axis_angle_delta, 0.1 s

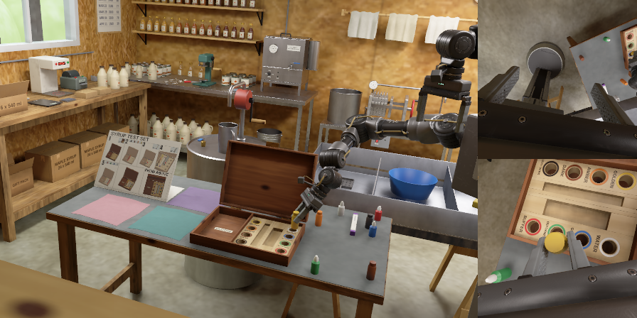R 498 -556 139, 53 -23 -82, -39 -92 0, 29. L 455 -49 654, 0 0 -100, 4 -100 0, 110. Base. Camera 1537 705 924, -49 -81 -32, -87 50 6

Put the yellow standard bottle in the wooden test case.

right position: -2.6 -2.3 0.0; rotation: 0.02 -0.02 -1.00 2.5; gripper: 2.6
left position: 0.0 -0.1 0.0
base: 0.0 0.0 2.1
